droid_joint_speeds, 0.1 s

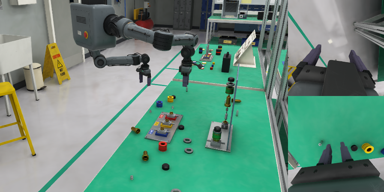R joints 22 84 -30 106 -84 -7 -14, 356 -509 878, 0 1 -100, -85 -53 0, 30. L joints 12 -6 -24 82 -6 -95 31, 462 41 705, 0 0 -100, 0 -100 0, 94. Torso joints 393. Base. Camera -853 -1607 1468, 57 72 -39, 79 -62 0

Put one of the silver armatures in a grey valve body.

[0.98, -0.13, -1.02, -0.06, 0.03, -0.04, 0.10, 0.68, 0.01, 0.01, 0.01, -0.06, 0.00, 0.06, -0.01, 0.00, 0.023, 0.000, 0.000, 0.00]
